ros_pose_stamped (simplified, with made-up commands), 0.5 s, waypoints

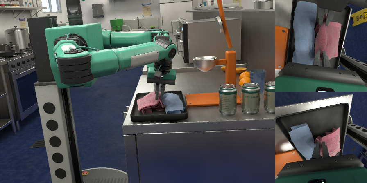R 458 -320 69, -16 24 -96, -99 -1 16, 8. L 448 -212 71, -17 -25 -95, -98 -1 17, 8. Base. Camera 490 -1461 408, -10 96 -26, 99 8 -8
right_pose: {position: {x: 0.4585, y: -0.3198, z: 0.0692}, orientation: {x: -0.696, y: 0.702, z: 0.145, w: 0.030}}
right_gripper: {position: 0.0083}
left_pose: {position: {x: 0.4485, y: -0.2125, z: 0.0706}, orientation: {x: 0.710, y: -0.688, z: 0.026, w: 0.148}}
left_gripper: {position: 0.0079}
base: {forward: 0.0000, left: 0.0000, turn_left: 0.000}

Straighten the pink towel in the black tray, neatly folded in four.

right_pose: {position: {x: 0.4017, y: -0.3201, z: 0.1624}, orientation: {x: -0.697, y: 0.700, z: 0.151, w: 0.021}}
right_gripper: {position: 0.0063}
left_pose: {position: {x: 0.3910, y: -0.2110, z: 0.1636}, orientation: {x: 0.708, y: -0.690, z: 0.018, w: 0.153}}
left_gripper: {position: 0.0050}
